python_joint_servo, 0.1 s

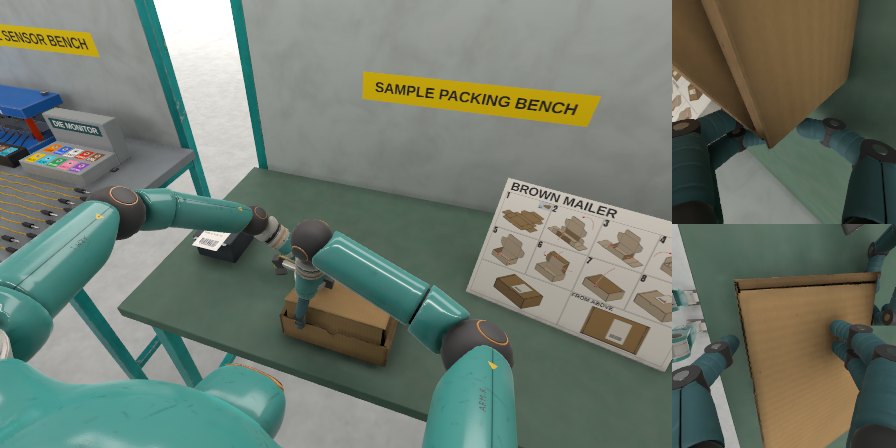R joints 76 22 -59 93 60 -91 77, 460 56 104, 17 14 -98, 99 1 17, 91, tips 0 -54 147, 12 52 147, -12 57 148. L joints 87 42 -107 60 -9 34 66, 609 82 38, 20 -71 -68, 20 71 -68, 22, tips 0 20 129, 12 -19 130, -12 -19 131. Torso joints 476. Base. Camera 22 -186 752, 70 29 -65, 37 -93 -1
right.servo_j([1.323, 0.391, -1.027, 1.618, 1.054, -1.583, 1.337])
right.gripper.move(0.091)
right.move_thumb(0.000, -0.054, 0.147)
right.move_index(0.012, 0.052, 0.147)
right.move_middle(-0.012, 0.057, 0.148)
left.servo_j([1.515, 0.740, -1.870, 1.048, -0.156, 0.590, 1.146])
left.gripper.move(0.022)
left.move_thumb(0.000, 0.020, 0.129)
left.move_index(0.012, -0.019, 0.130)
left.move_middle(-0.012, -0.019, 0.131)
torso.move(0.476)
base.move(0.000, 0.000, 0.000)

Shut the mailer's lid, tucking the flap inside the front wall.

right.servo_j([1.315, 0.374, -1.009, 1.557, 1.120, -1.595, 1.298])
right.gripper.move(0.088)
right.move_thumb(0.000, -0.053, 0.146)
right.move_middle(-0.012, 0.052, 0.147)
left.servo_j([1.516, 0.742, -1.870, 1.048, -0.157, 0.590, 1.146])
left.move_thumb(0.000, 0.020, 0.130)
left.move_index(0.012, -0.018, 0.130)
